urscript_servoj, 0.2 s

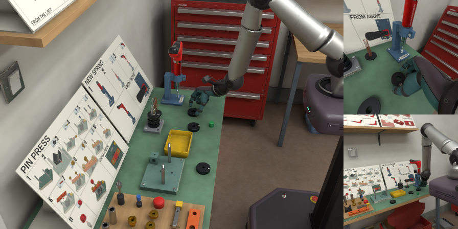R joints 9 57 -4 113 16 -34 42, 561 -123 29, 40 24 -88, 50 -86 0, 34, tips 15 13 125, 15 80 125, 6 44 74, -10 40 66, -21 39 59. Torso joints 722. Camera 468 1112 895, 12 -80 -59, -99 -15 0
servoj([0.1618, 0.9891, -0.0739, 1.9684, 0.2805, -0.5933, 0.7330])
rq_move(164)
set_thumb([0.015, 0.013, 0.125])
set_index([0.015, 0.080, 0.125])
set_middle([0.006, 0.044, 0.074])
set_ring([-0.010, 0.040, 0.066])
set_little([-0.021, 0.039, 0.059])
set_torso([0.722])

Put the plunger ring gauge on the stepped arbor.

servoj([0.1678, 1.0251, -0.0690, 1.9510, 0.2749, -0.6132, 0.7382])
rq_move(161)
set_thumb([0.015, 0.011, 0.125])
set_index([0.015, 0.082, 0.125])
set_middle([0.006, 0.043, 0.073])
set_little([-0.021, 0.040, 0.059])
